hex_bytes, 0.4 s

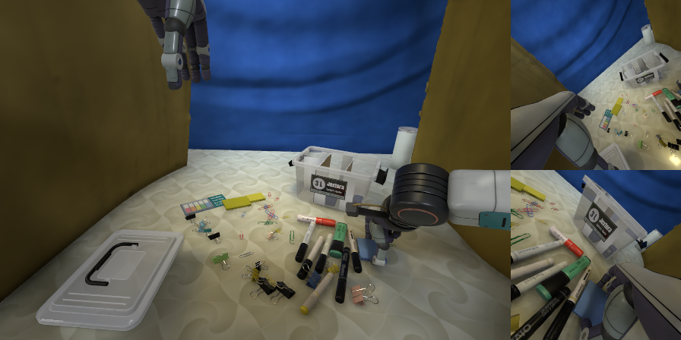R 252 366 411, 0 100 -1, 25 1 97, 32, tips 16 11 116, 15 84 116, 7 32 77, -8 29 70, -16 30 60. L -87 12 347, 0 100 0, -8 0 -100, 93, tips 15 10 122, 21 -103 119, 4 -105 123, -13 -106 119, -28 -102 98. Camera 375, 0 40 92, 100 0 0

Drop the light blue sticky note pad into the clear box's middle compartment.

8007FF7DF800800800D508008008008008008008007F97CF8028007D37FC8017F4800800800800800800000800800800800800800800800800800800800800800800
